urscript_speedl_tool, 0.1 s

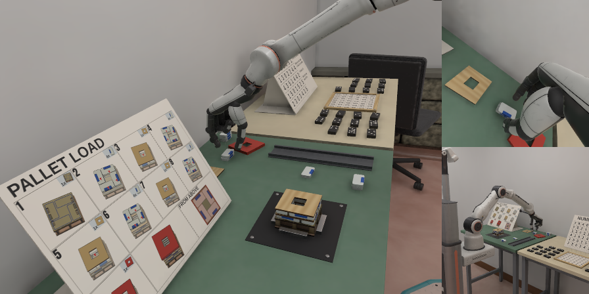R -18 432 956, -1 100 0, -91 -1 41, 28, tips 21 31 177, 22 101 178, 9 62 105, -15 57 94, -31 56 85. Base. Camera 483, -4 42 91, 100 9 0

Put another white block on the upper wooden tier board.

speedl(in_tool([-0.001, 0.001, 0.030, 0.00, 0.02, -0.10]), a=5)
rq_move(204)
set_thumb([0.000, 0.017, 0.006])
set_index([-0.004, -0.024, 0.000])
set_middle([0.000, 0.000, 0.000])
set_ring([0.000, 0.000, 0.000])
set_little([0.000, 0.000, 0.000])
set_base([0.000, 0.000, 0.00])
